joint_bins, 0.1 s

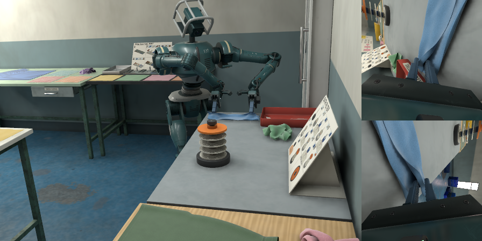R joints 98 -19 -126 104 65 -102 68, 378 11 36, 71 -41 -57, 49 -29 82, 16. L joints 69 69 -99 121 15 -26 -26, 484 203 36, 71 -42 -57, -49 30 -82, 17. Torso joints 322. Base. Camera 2468 -714 712, -92 23 -31, 26 96 -6

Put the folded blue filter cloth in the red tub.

130 130 129 130 128 128 127 71 130 127 128 127 131 128 126 71 128 128 128 128
